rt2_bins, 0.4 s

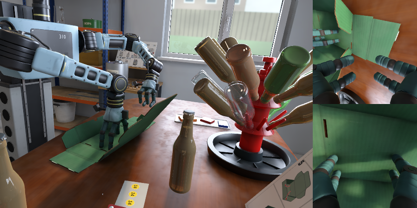R 459 -27 765, 0 0 -100, -14 99 0, 107, tips 19 -62 131, 19 61 132, -19 61 131, -19 -62 132. L 452 220 832, 10 -52 -85, -11 84 -53, 34, tips 19 25 110, 19 -25 110, -19 -25 110, -19 25 110. Base. Camera 907 -622 1136, -41 87 -29, 89 44 7

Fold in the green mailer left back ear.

0 128 128 128 128 128 128 44 128 128 128 128 128 127 128 128 128 128 128 128 128 140 100 127 128 130 178 128 128 128 128 128 128 128 128 128 128 128 128 128 128 128
